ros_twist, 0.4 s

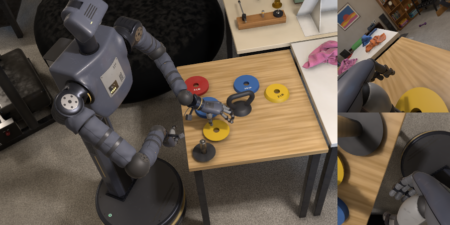R 261 138 56, -16 91 -38, 12 -37 -92, 34, tips 15 22 124, 21 71 126, 4 72 125, -12 72 122, -27 74 109. L 454 253 80, 30 9 -95, -91 -28 -31, 89, tips 15 6 125, 21 -97 127, 4 -100 125, -13 -100 121, -28 -100 105. Base. Camera 974 -872 1640, -38 53 -76, 89 44 -14

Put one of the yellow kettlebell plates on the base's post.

right_twist: {linear: {x: 0.021, y: 0.052, z: -0.086}, angular: {x: 0.03, y: 0.03, z: 0.03}}
right_gripper: {position: 0.035}
right_thumb: {thumb_x: 0.000, thumb_y: 0.000, thumb_z: 0.000}
right_index: {index_x: 0.000, index_y: 0.000, index_z: 0.000}
right_middle: {middle_x: 0.000, middle_y: 0.000, middle_z: 0.000}
right_ring: {ring_x: 0.000, ring_y: 0.000, ring_z: 0.000}
right_little: {little_x: 0.000, little_y: 0.000, little_z: 0.000}
left_twist: {linear: {x: 0.000, y: 0.002, z: -0.018}, angular: {x: 0.01, y: -0.03, z: 0.00}}
left_gripper: {position: 0.090}
left_thumb: {thumb_x: 0.000, thumb_y: 0.000, thumb_z: 0.000}
left_index: {index_x: 0.000, index_y: 0.000, index_z: 0.000}
left_middle: {middle_x: 0.000, middle_y: 0.000, middle_z: 0.000}
left_ring: {ring_x: 0.000, ring_y: 0.000, ring_z: 0.000}
left_little: {little_x: 0.000, little_y: 0.000, little_z: 0.000}
cmd_vel: {linear: {x: 0.000, y: 0.000}, angular: {z: 0.000}}
